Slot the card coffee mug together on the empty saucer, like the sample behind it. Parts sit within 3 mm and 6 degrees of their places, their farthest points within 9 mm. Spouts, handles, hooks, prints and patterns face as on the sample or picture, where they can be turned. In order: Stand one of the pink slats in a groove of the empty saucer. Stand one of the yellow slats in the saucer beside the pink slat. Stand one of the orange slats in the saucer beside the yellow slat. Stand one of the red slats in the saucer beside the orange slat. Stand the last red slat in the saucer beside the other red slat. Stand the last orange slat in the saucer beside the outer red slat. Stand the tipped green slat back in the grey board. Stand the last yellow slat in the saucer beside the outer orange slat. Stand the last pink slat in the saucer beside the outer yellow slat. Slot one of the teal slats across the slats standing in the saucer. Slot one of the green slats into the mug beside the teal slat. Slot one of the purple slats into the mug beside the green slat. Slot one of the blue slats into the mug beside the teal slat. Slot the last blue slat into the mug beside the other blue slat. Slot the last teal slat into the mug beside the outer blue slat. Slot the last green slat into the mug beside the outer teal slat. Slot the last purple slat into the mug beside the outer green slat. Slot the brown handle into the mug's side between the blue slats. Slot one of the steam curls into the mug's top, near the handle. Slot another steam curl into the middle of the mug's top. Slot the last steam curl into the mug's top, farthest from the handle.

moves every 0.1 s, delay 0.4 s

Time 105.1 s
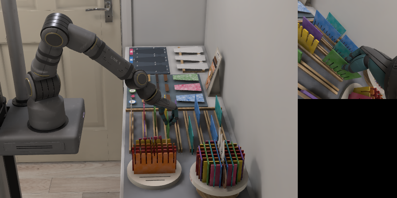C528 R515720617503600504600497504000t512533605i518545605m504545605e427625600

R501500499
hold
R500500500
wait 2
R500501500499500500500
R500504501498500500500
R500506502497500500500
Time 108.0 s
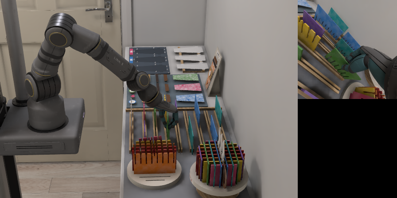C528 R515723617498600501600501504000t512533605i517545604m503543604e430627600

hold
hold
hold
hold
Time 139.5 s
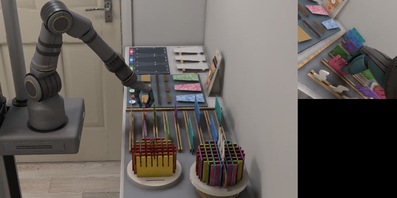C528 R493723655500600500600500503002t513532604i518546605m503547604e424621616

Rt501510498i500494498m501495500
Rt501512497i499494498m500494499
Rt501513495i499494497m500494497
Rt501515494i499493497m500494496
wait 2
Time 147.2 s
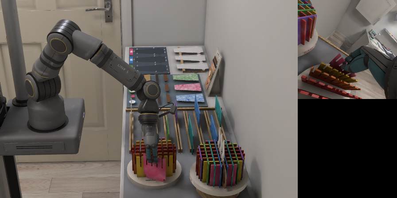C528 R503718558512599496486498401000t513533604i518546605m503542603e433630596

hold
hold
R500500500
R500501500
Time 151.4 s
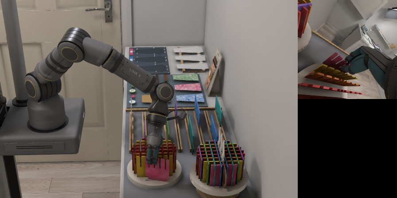C528 R502719558497600495471494405002t513532605i518546605m503546605e441635595

Rt500509497i500495497m501497497
Rt501511496m501496497
Rt501512495i499495497m500496497
Rt501513495i499494498
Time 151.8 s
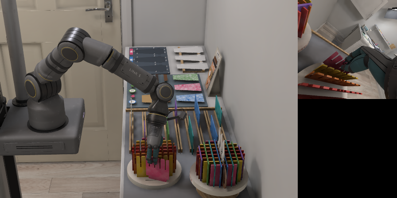C528 R502719558497600495471494405000t513532605i518545605m504545604e441635595

hold
hold
R500497499
R500493499
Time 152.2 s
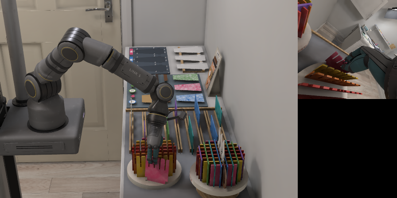C528 R502719558497600495471494405000t513534604i518545604m504544603e441635595

R500490499
R500490500e496497499
hold
R500496500
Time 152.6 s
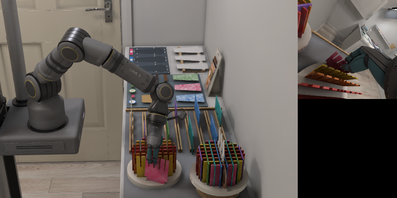C528 R502719558497600495471494405000t513534604i518545605m504544603e441635595

hold
hold
hold
R500500500500498500500
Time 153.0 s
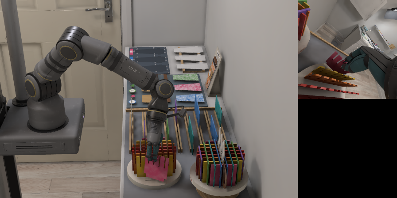C528 R502716558497600495471494405000t513534604i518545605m504544603e440634595

R500500500500497499500
R500500500501495499500
R499500500501495499500
R499501500501495499500
R499501499501495499500
R499501499501495499500
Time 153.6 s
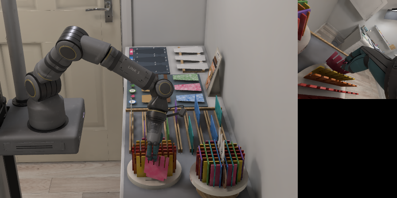C528 R502716558498600495472495404000t513534604i518545605m504544603e439634595

R499500500501495499500
R499500500501495499500
R499500500501495499500
R499500500501495499500
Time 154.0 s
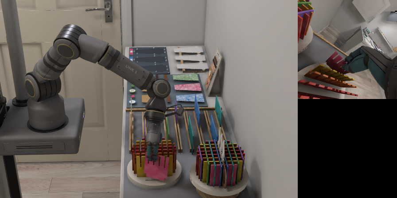C528 R502716558499600496478496402000t513534604i518545605m504544603e437633595

R500500500501495498500
R500501500501495499500
R500501500501495499500
R499501499501495499500
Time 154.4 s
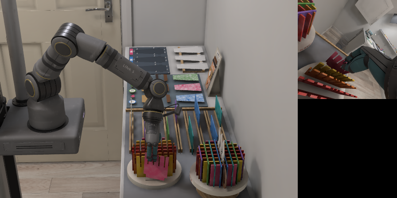C528 R502717558500600497483497401000t513534604i518545605m504544603e435631595

R499501500501495499500
R499500500501495499500
R499500500501495499500
R499500500501495499500
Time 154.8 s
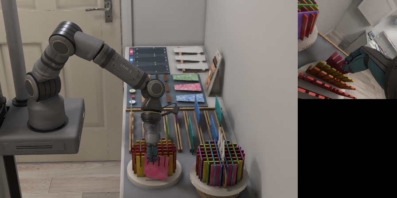C528 R502717558502600498488498401000t513534604i518545605m504544603e434630596

R499501499501495499500
R499501499501495498500
R499501499502495498500
R499501500502495499500
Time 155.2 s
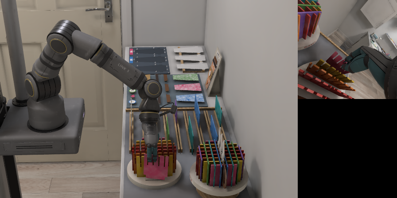C528 R501717558503600499494499400000t513534604i518545605m504544603e432629596

R500500500501495499500
R500500500501495499500
R500500500501495499500
R499501500501495499500
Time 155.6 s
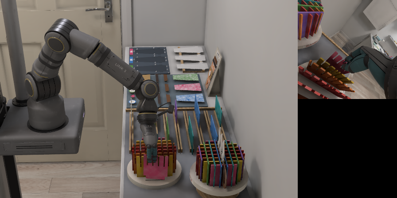C528 R501718558505600501500501400000t513534604i518545605m504544603e431628596

R499501500501495499500
R499501500501495499500
R499500500501495499500
R500500500
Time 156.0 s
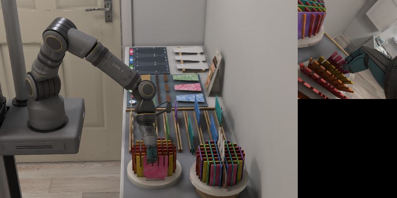C528 R501718558506600502505502400000t513534604i518545605m504544603e429628597

hold
hold
hold
R500500500
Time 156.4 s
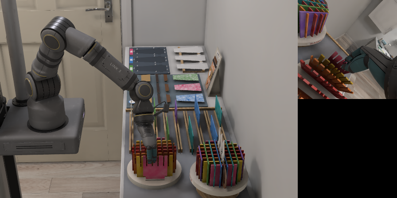C528 R500718558507600504511503401000t513534604i518545605m504544603e428627597

R499501500
R499504500
R500507500
R500509500
R501510500
R500510500
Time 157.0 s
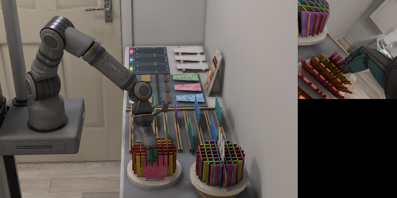C528 R500718558507600504511503401000t513534604i518545605m504544603e428627597

R500509500
R500507500e501504495
hold
hold
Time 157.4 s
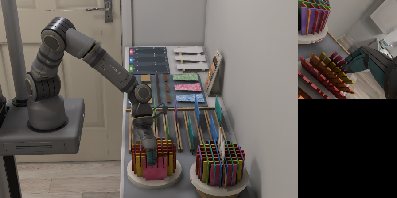C528 R500721558507600504511503401000t513534604i518545605m504544603e429628596

hold
hold
Rt499501500i500499500m500500501
Rt499500500
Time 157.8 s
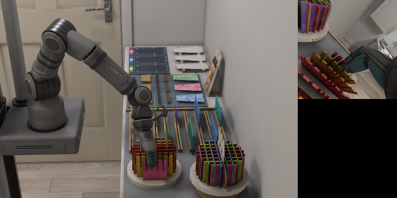C528 R500722558507600504511503401000t513534604i518545605m504544603e429629595

R501501499t500499500i500501500m500501500
R501499499m500501499
R500491502
R500482507
R500476510
R500475511
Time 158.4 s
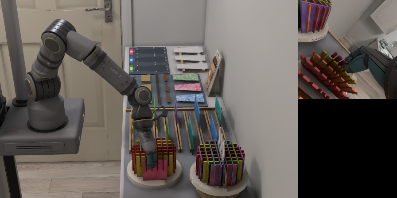C528 R500723558507600504511503401001t513532604i518546605m504545603e429629595

R500482507
Rt500499500
R500496502t500498500i500501500m500501501
Rm500502502
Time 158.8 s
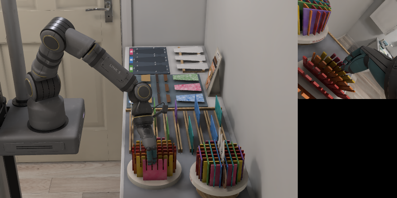C528 R500717561507600504511503401002t513532604i518547605m504546603e427626598

Ri500502500
hold
R501499500500499500500t500496500i500504500m500504500
R505494505500497500500m500504500
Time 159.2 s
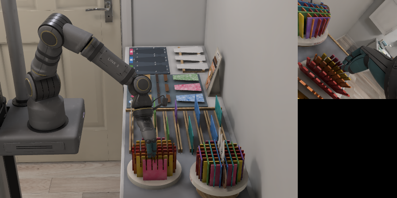C528 R500714562507600504511503401003t513531604i518547605m504547604e426625600

R510489513500494500500
R520488527499488500500
R528490540499482500500
R535493550499478500500
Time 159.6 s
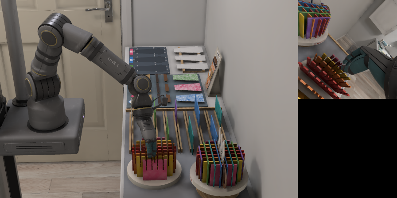C528 R501713562507600504513503401011t513528604i518551605m504551605e426625600

R539495555499476500500e512504500
R541497557499475500500
R541498557499474500500
R541500557499474501500
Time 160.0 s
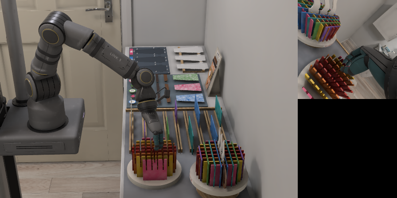C528 R507710572506600504528502404012t513527604i518551605m504552605e427625602

R541501558499474500500
R541503558499474500500
R540505558499474500500
R540507557498474500500e531522500
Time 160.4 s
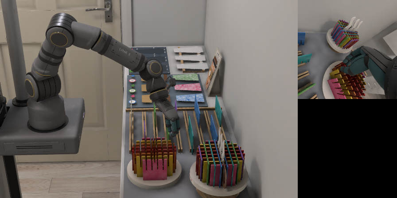C528 R522710593504600504556501417012t513527604i518551605m504552605e432627602

R540508557499474500500
R541509557499474500500
R541509557499474500500
R540510558499474500500
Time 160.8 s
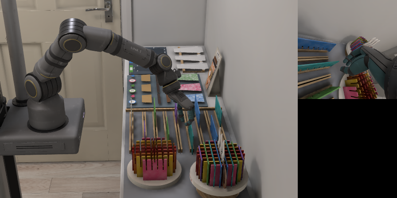C528 R533711609502600503575501433012t513527604i518551605m504552605e441632602

R540510557499474500500
R540510557499474500500
R540510557499475499500
R539509556499475499500
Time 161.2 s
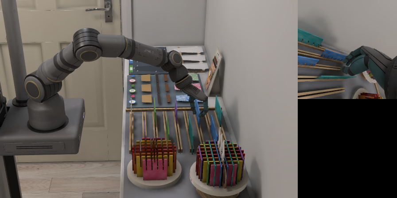C528 R545714627501600502590500457012t513527604i518551605m504552605e452641604

R537508552499477499500
R530507543499481499500
R523506531499486500500
R514503518500491500500
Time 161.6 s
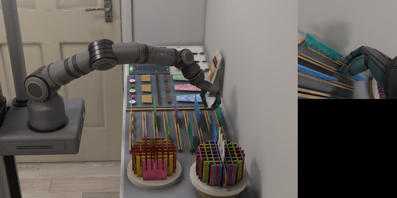C528 R558717645500600501599500483012t513527604i518551605m504552605e463654611

R507501509
R502500503500498499500
hold
hold
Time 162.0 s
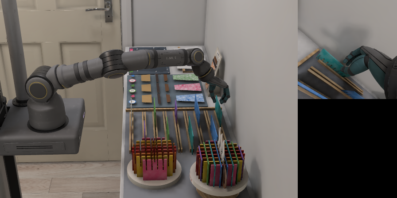C528 R566719657499600500600501501012t513527604i518551605m504552605e468665622

hold
R500507499
R500515499
R500521499
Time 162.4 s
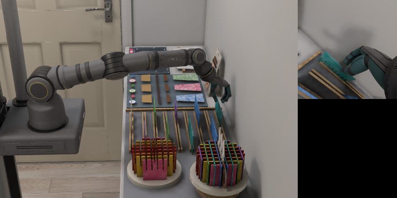C528 R566719658500600500600500503012t513527604i518551605m504552605e469666622

R499521499
R499516500
Re501505497
hold
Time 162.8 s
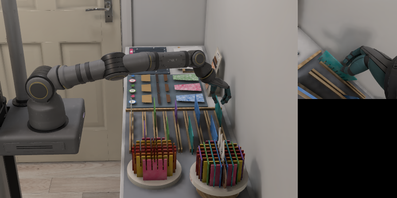C528 R567723657500600500600500503012t513527604i518551605m504552605e469667622

hold
hold
hold
Rt500506500i500493499m500494500
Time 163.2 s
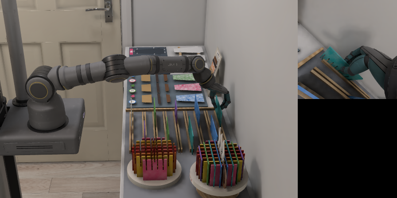C528 R566727658500600500600500503012t513527604i518551605m504552605e469669622

Rt501508500i500493500m500492499
Ri500493500
hold
Rt500504499i500497499m500497499
Rt500506498i500496498m500496499
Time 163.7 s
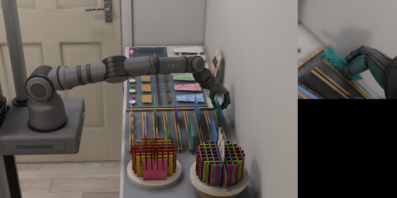C528 R566727657500600500600500503007t513529604i518548605m504549605e469669621

Rt500509497i499495497m500495498
Rt500510496i499494497m500494498
Rt500512495i499494497m500494497
Rt501513494i500493497m500494496
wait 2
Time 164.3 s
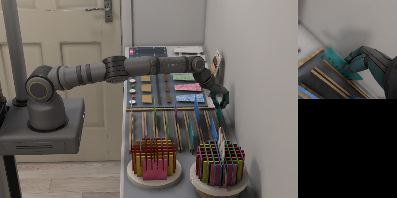C528 R566727658500600500600500503000t513533604i517544604m503544605e469669621

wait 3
R500499499
hold
hold
R499489499
R499478499
R499462499
R499451498
R493444490t499503500i499500500m502501500
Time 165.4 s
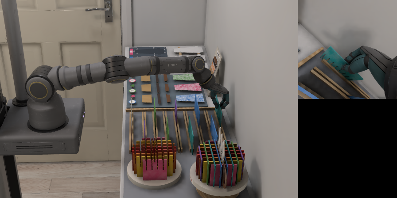C528 R566727657500600500600500503000t513533604i518544604m502544604e469669621

R485444479t499504500i499500501m502501501
R475454464t500506500i499499501e479460458
R467467452t500509499i499497500m502499501
R461479445t501510498i500495499m501497500
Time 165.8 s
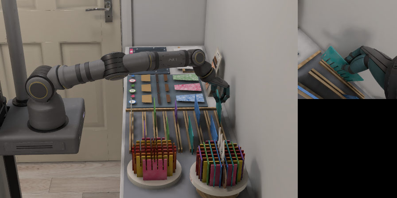C528 R566713657500600500600500503000t513532604i518544604m503544603e468663621

R458486442t501511496i500494497m499495498
R457491440
R457494440e454474457
R457497439t499501497i501497498m499497497
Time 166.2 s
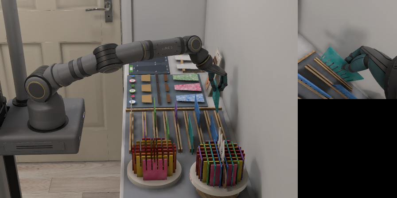C528 R559702646501600500600499503000t513534605i517546606m505546605e460650607

R457498439t499499497i501496498m500496496
R457499439t499499496i501494497m500496496
R458500440t499504496i500494497m500496497
R458501440t500508498i499494498e452495472
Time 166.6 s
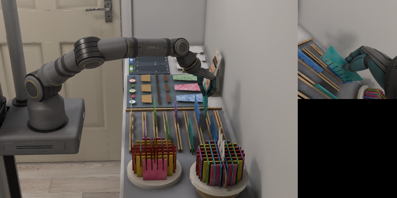C528 R546698628501600500600499503000t513534605i517546605m504545605e446641593

R458501440t500510499i498497500m501498501
R458500440
R458500441
R460500443
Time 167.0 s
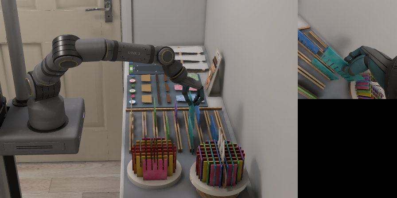C528 R531698607501600500600499503000t512530602i519542603m503543602e430636584

R462500446
R469500456e466514484
R477500466
R486500480
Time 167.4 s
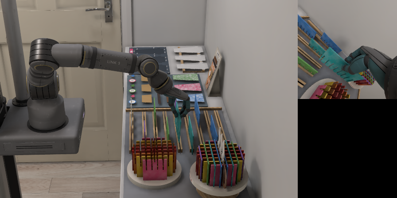C528 R518698588501600500600499503000t512532604i517543605m504544604e415637576

hold
hold
hold
hold
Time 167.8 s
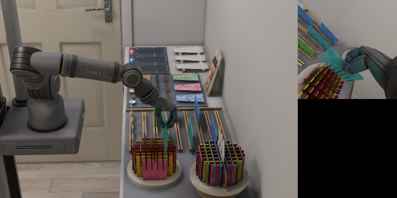C528 R510698576501600500600499503000t512532604i517543605m504544604e406641572

hold
hold
R501500500
hold
R501501501
hold
R501500501
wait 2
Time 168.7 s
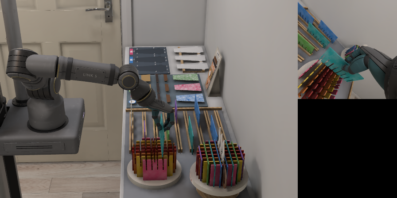C528 R509698575500600500600500503000t512532604i517543605m504544604e405642571

R500502501501500498500
R500504501502500496500
R500507501502501495500
R500508501502501495500
hold
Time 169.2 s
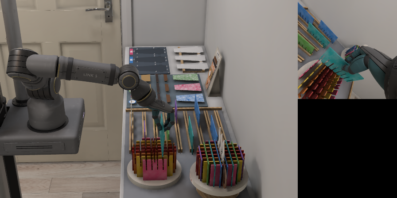C528 R509699575501600500600499503000t512532604i517543605m504544604e405642572

hold
hold
hold
hold
